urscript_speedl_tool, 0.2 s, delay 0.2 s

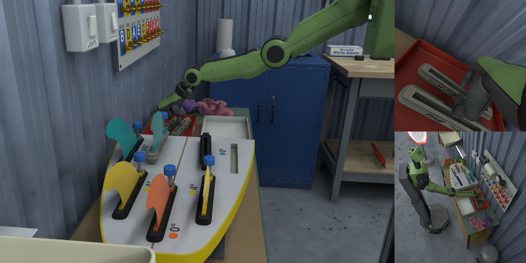R -99 456 1215, 5 100 4, -96 4 28, 9, tips 17 30 107, 18 63 108, 7 45 63, -10 43 55. Base. Camera 485, 0 36 93, 100 -1 0

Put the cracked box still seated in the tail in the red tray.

speedl(in_tool([0.000, 0.000, 0.000, 0.00, 0.00, 0.00]), a=5)
rq_move(220)
set_thumb([0.000, -0.005, -0.002])
set_index([0.000, 0.000, 0.000])
set_middle([0.000, 0.000, 0.000])
set_ring([0.000, 0.000, 0.000])
set_base([0.000, 0.000, 0.00])
